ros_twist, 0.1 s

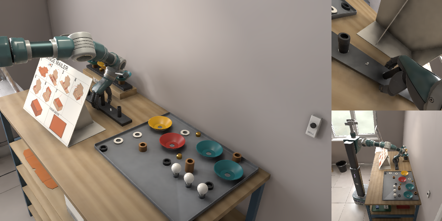R 229 -611 20, 0 1 -100, -27 96 1, 51, tips 15 14 124, 24 80 125, 7 80 125, -10 43 56, -22 42 51. Base. Camera -1071 -281 787, 76 -40 -52, -45 -89 3

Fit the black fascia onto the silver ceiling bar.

twist: {linear: {x: 0.000, y: 0.000, z: 0.000}, angular: {x: 0.00, y: 0.00, z: 0.00}}
gripper: {position: 0.038}
thumb: {thumb_x: -0.010, thumb_y: -0.111, thumb_z: 0.010}
index: {index_x: 0.000, index_y: 0.060, index_z: 0.000}
middle: {middle_x: -0.001, middle_y: 0.060, middle_z: 0.010}
ring: {ring_x: 0.000, ring_y: 0.000, ring_z: 0.000}
little: {little_x: 0.000, little_y: 0.000, little_z: 0.000}
cmd_vel: {linear: {x: 0.000, y: 0.000}, angular: {z: 0.00}}
